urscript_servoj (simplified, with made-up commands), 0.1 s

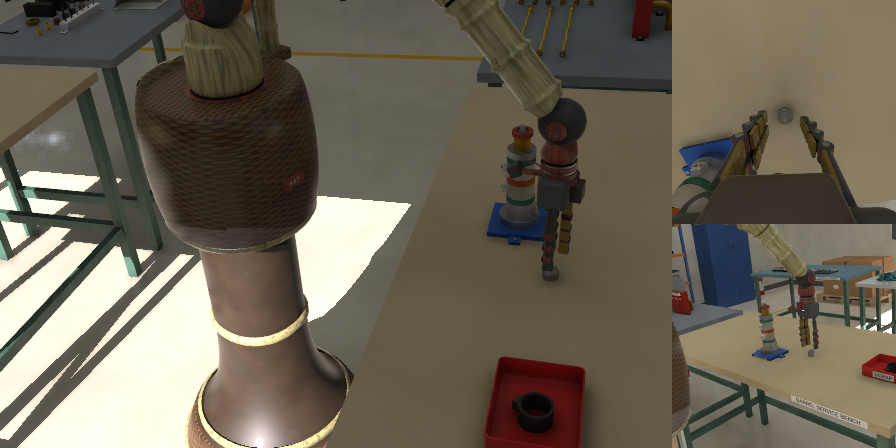R joints -13 56 25 59 0 40 0, 732 166 59, 0 0 -100, 23 -97 0, 52. Torso joints 426. Base. Camera 1309 -980 978, -59 59 -55, 74 66 -9
servoj([-0.2310, 0.9761, 0.4291, 1.0245, 0.0010, 0.7058, -0.0026])
rq_move(154)
set_torso([0.426])
set_base([0.000, 0.000, 0.0000])

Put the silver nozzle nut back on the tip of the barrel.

servoj([-0.2312, 0.9917, 0.4290, 1.0145, 0.0013, 0.7003, -0.0025])
